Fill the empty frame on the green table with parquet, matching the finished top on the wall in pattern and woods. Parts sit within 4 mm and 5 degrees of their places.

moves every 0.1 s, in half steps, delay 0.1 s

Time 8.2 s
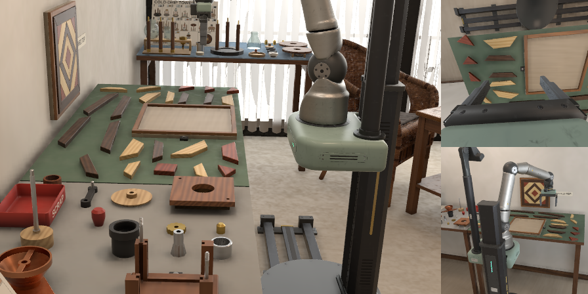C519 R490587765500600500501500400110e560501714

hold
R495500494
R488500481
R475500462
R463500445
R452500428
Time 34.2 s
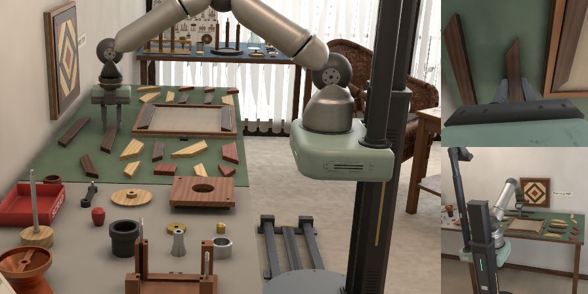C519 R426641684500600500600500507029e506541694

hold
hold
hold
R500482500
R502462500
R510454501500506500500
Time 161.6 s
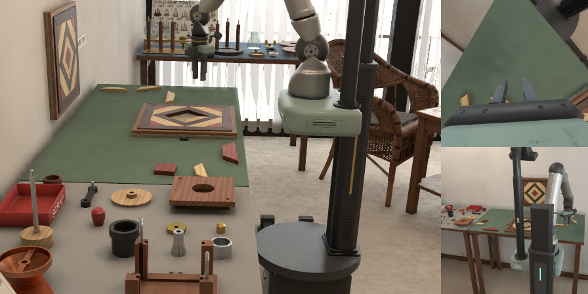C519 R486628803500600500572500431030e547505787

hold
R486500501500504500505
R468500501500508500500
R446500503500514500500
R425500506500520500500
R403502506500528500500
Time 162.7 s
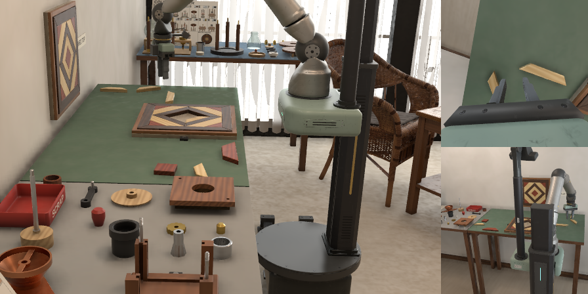C519 R446628806501600500539499408035e518524787

R385512508500536500500
R387516508502534502500
R393518507502530502500
R407518506500526502500
R429518506500522502500
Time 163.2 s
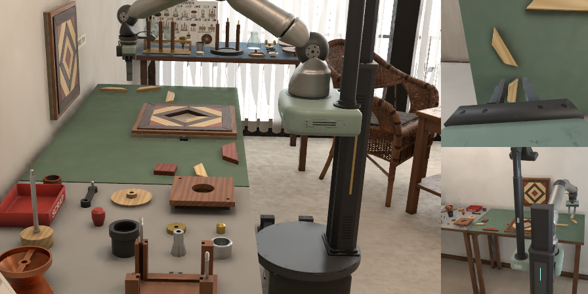C519 R413632808501600500506500400035e498552789

R451514504500514502500
R472506502500508502500
R488504501
R496502502
R498500502
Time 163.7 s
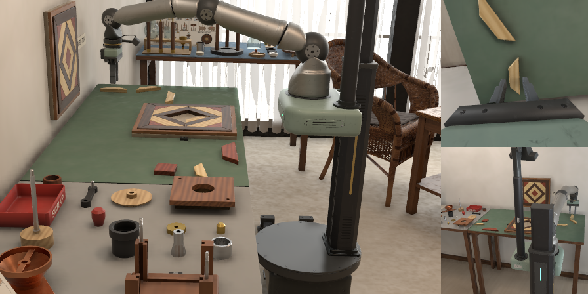C519 R406635808500600500499500400035e494564791

hold
hold
hold
R500512500500504500500
R500524500500508500500
R500528500
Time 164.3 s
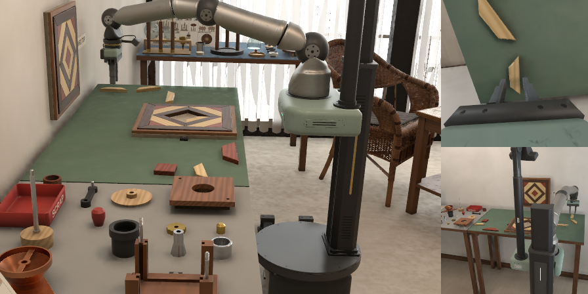C519 R406636809500600500497500400035e494565791

R500522500
R500516500
R500508500
hold
R500500500
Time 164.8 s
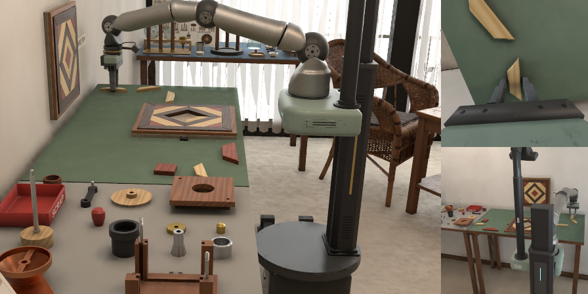C519 R406641809500600500495500400035e493566791

R500500500500500500465
hold
hold
hold
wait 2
R500482500
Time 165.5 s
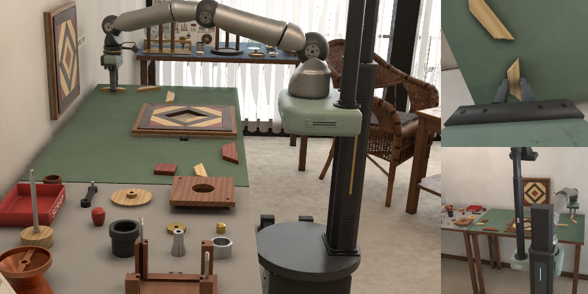C519 R406641809500600500495500400024e493566791

R500464498
R505456490500502500500
R514462479500504500500
R528474458500508500500
R542488437500512498500
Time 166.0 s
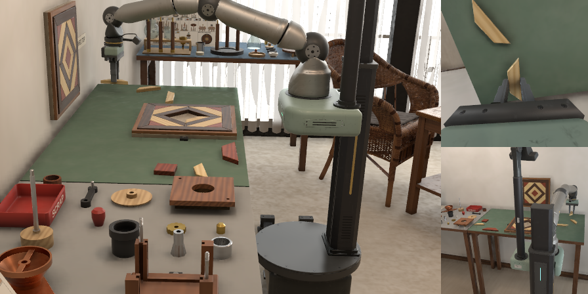C519 R409631804500600499492499400024e497556787

R553496418500516498500
R562496407500520500500
R567494401500520500500
R567498401500520500500e546440434
R565500401500520498500
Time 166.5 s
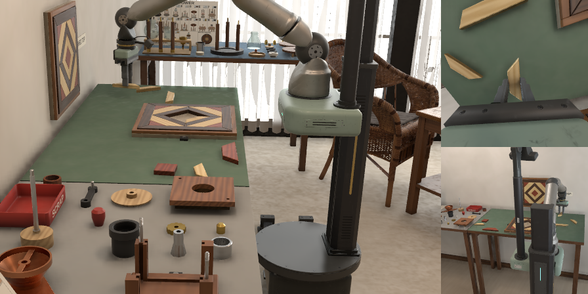C519 R426631778500600500474500403024e509535770

R565498399500522498500
R565500401500522500500
R567500399500520500500
R567502399500520498500
R567502401500520498500
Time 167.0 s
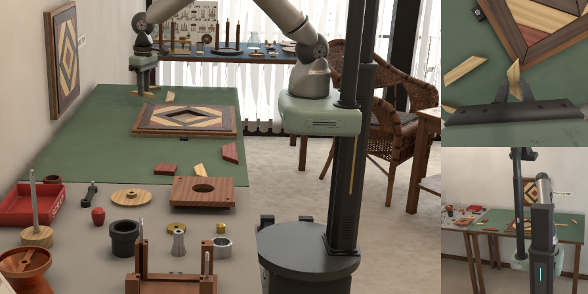C519 R444631750500600500455500411024e521525755

R565502401498520500500
R565504401498520500500
R565506401500522500500
R565506401500522500500
R560504409500518500500
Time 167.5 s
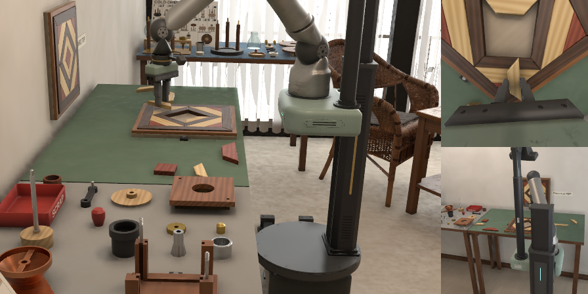C519 R462632723500600500438499422024e534521742

R553504420500514498500
R539504439500512498500
R528504460500508500500
R516502477498504500500
R507500489498502500500
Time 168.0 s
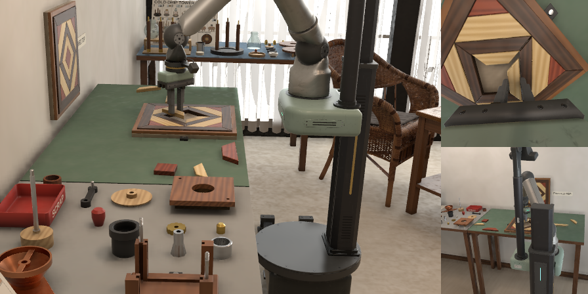C519 R472633708500600499430500428024e539520736

hold
hold
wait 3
R500502500504500502500
R500506500507500509500
R502510500511500511500
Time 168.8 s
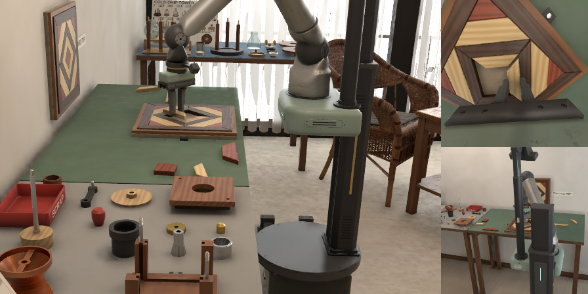C519 R472633707499600501430500429024e541520734

R504508498511500509500
R503504494505500506500
R505502492
R502506496496500496500
R500510498491500489500
